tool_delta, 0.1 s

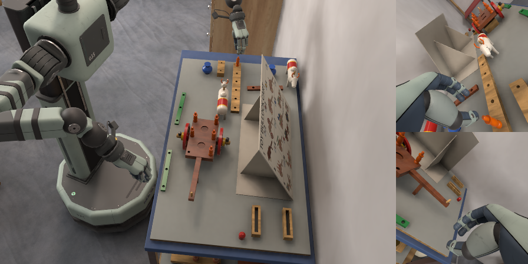R -156 986 616, 8 100 -3, 94 -8 -32, 18, tips 13 24 105, 19 55 106, 5 54 106, -9 33 55. L 185 1049 1281, 5 98 -19, -28 20 94, 27, tips 12 -20 105, 20 -59 106, 5 -59 105, -8 -33 55. Base. Camera 1171, 1 78 62, 100 -2 0

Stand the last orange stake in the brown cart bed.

R500500500500500500501t500500500i500500500m499499500r500500500 L494513523500499499499t500500500i500500500m500500500r500500500 B500500500
